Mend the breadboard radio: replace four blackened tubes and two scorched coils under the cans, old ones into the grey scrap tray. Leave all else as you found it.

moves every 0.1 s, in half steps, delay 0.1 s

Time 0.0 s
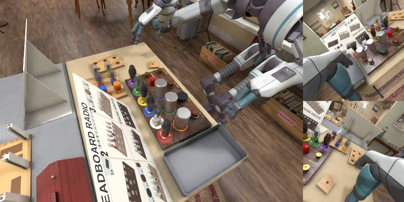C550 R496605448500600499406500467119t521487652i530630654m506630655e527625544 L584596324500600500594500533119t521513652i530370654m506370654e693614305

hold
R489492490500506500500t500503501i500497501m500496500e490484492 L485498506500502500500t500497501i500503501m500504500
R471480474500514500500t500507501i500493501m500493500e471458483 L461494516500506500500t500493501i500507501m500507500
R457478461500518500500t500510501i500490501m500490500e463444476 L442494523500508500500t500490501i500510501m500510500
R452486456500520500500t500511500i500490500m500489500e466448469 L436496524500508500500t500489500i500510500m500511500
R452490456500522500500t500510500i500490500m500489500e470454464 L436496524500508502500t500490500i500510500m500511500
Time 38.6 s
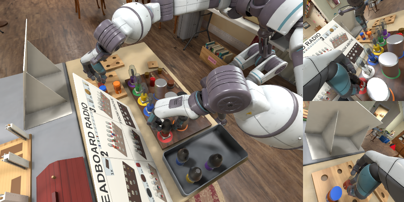C550 R438618379500600500411500546034t522528653i530583654m506582655e515574470 L516613314500600500599500486033t521470653i530416654m505417655e642608301

R502472500t502526493i500486496m500493497e500478498 L500474500t501483497i500510498m501506498
R502442500i499485496m500491497e499460496 L506450499t501482496i500511498m501507498
R509416494500496500500 L534450489t501484497
R521406484500488500500t501517496i499488497m500493498 L567464479500502500500t501484496
R537406468500478500500t500516496i500489497m501494498 L587480470t501483496i499511497
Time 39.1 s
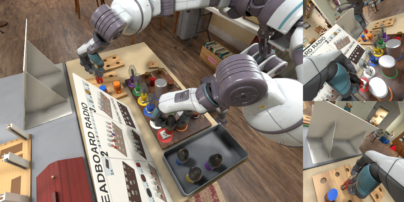C550 R440604378500600500410500544030t522532653i530583654m505582654e515567469 L521604313500600499599500486030t522468653i530417654m506418655e643604299

R552420454500470500500 L593490468502502500500t502480495i499513496m500508497
R564438443500464500500e502468500 L595498466501504498500t502477494i499514496m500509497e615450483
R568454442500462500500t501517496e501476498 L591500467t502476493i499515495
R556470453500468498500t501520495i499487497m500493498e501488498 L574500475
R543484465500474498500t501523494i499485496m500492497e500494500 L555502482
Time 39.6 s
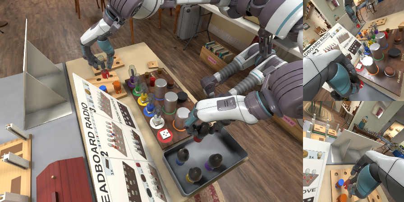C550 R456586365499600500401499514030t522532653i530583654m506582654e516558469 L545602305500600499599500483030t522468653i530418654m506418655e672592295

R533492469500478498500t501524493m500491497 L544504485t502479494i500513496
R531492469500480498500t501521494i500486496m501492497 L542504485502502500500t501482495i500511497m500507497
R534490471500482498500t501519495i500488497m501493498 L540504488t501484496i500510498m500506498
R532490473500482500500t501516496i500490497m501494498 L536504489t501482495m501507497e561360514
R529492476498482500500 L534504487t501480495i499512497e544378518
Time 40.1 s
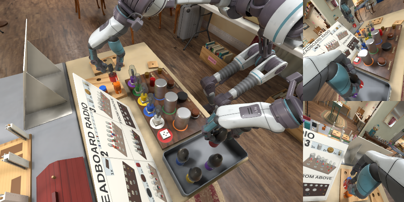C550 R465583356500600501400500495030t522532653i530583654m506582654e516557468 L557603301500600499598500482030t522468653i530417654m505418654e692570296

R527496477498484499500 L533506485t502477494i499514496m501509497e542412520
R527498477500484498500 L532510488t502476493i499515495
R530498472500482500500 L534512487500502500500t501480494i500513496m500508497
R549494457500472500500 L545526482t501484496i500510497m500507498
R569494439500460500500e508500482 L555546482
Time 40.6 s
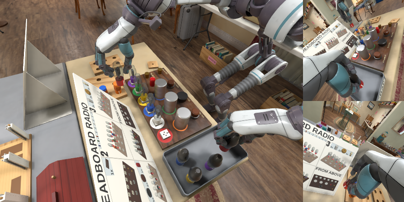C550 R474582349500600500403500477030t522532653i531583654m506582654e516557467 L566606298500600499598500481030t522468653i530417654m506418654e703546301

R580494432500456500500e510502475 L540550486
R581496430500454498500t501519495i499488497m500493497e512502474 L517544494
R581500428500452498500t502521494i499486496m500492497e513480476 L502528500
R577502429498452499500t502524494i499485496m500491497e514450480
R580506432498454499500e516444483
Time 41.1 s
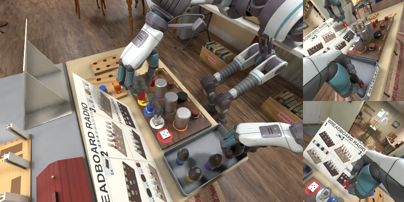C550 R496582330500600501421501438030t522532653i530583654m506582654e520556460 L573616296500600500598500481030t522468653i530417654m505418655e708539304

R579514435498456499500e519452479
R570540441498460499500e515488476
R557566449498466499500e508526475
R536588464498476499500
R522596480498486499500
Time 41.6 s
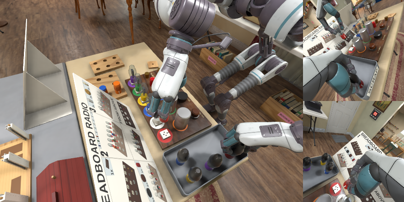C550 R515592315499600501449500414030t522532653i530583654m505582654e524549453 L573616296500600499598500481030t522468653i530417654m505418655e707539304

R509580494498494499500
R504556499t501518496i499488497m501493498
R500528500t501517496
Rt501516496i499489497e500496500
R498500500m500494498
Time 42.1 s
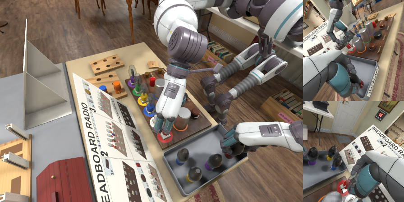C550 R517608313500600500453500412030t522532653i530583654m506582654e523561452 L573616296500600499598500481030t522468653i530417654m505418655e707539304

hold
R500502502
hold
R500502500500498500500 L500502500
R500506502500496500500 L500504500
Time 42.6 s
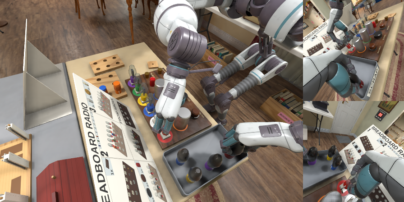C550 R517608313500600500453500412030t522532653i530583654m505582654e523560453 L573616296500600499598500481030t522468653i530417654m505418655e707539304

R500510502500496500500 L500506500
R500510502 L500506500
R500510500 L500506500
R500510500 L500504500
R500512500 L500504500
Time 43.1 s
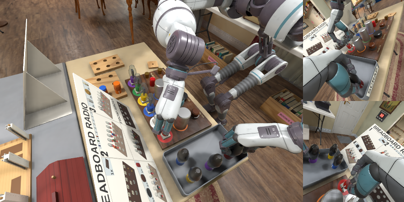C550 R517611314500600500455500411030t522532653i530583654m505582654e523561453 L573617296500600499598500481030t522468653i530417654m505418655e707540304

R500512500
R500512500 Lt501483496
R500510500 Lt501480495i499512497m501508497
R500508500 Lt501478494i499513497m501509497
R500510500t501518495i500488497m501493498 Lt501476493i499514496m501509496
